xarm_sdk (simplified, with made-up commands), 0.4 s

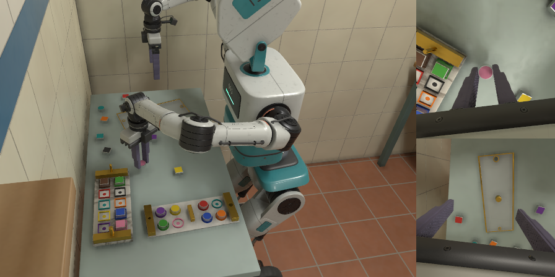R 373 -346 201, 0 0 -100, 0 100 0, 128. L 475 52 51, 1 -1 -100, -79 -62 0, 29. Base. Camera 515 1070 1014, -20 -74 -64, -97 23 5
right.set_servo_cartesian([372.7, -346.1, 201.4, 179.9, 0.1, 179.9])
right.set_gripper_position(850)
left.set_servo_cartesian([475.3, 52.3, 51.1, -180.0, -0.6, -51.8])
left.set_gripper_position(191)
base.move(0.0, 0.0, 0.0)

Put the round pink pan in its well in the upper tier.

right.set_servo_cartesian([372.5, -346.0, 201.4, 180.0, 0.1, 179.9])
left.set_servo_cartesian([441.4, 149.6, 55.0, -180.2, 0.1, -47.2])
left.set_gripper_position(140)
base.move(-0.1, 0.0, 0.0)
